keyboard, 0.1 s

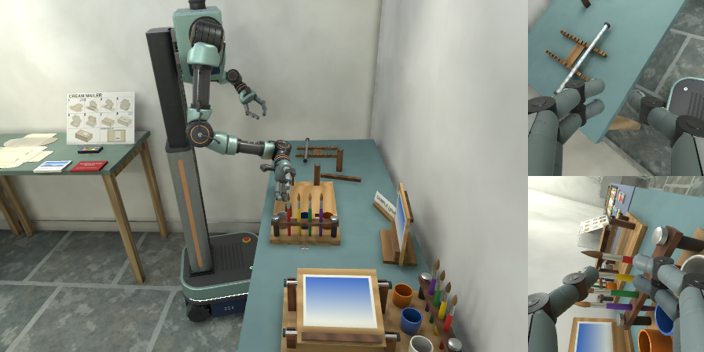R 33 613 1004, 1 17 -99, -30 94 16, 33, tips 0 -26 145, 12 24 146, -12 24 147. L -54 575 1693, 52 70 -49, -85 34 -41, 22, tips 0 20 146, 12 -19 147, -12 -19 146. Base. Camera 767, -3 48 88, 100 6 0

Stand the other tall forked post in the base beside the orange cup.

R> d8 f3 w13 i4 e2 l2 L> x1
